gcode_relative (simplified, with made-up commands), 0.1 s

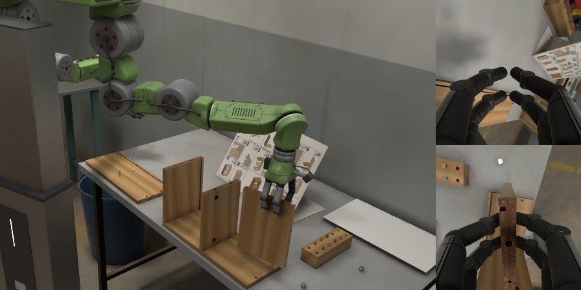R 147 -676 226, -4 2 -100, -99 14 4, 9, tips 18 -12 145, 18 13 145, -18 13 145, -18 -12 145. L 581 91 201, 12 -66 -74, 13 -73 67, 3, tips 19 10 147, 18 -9 147, -18 -9 146, -18 10 147. Base. Camera -932 -1029 909, 82 41 -41, 47 -88 5

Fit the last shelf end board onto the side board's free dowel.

T1 G91 G1 X1.6 Y-0.1 Z-4.8 A0.0 B0.0 C0.0 S0.0
T2 G91 G1 X0.0 Y0.0 Z0.0 A0.0 B0.0 C0.0 S3.3
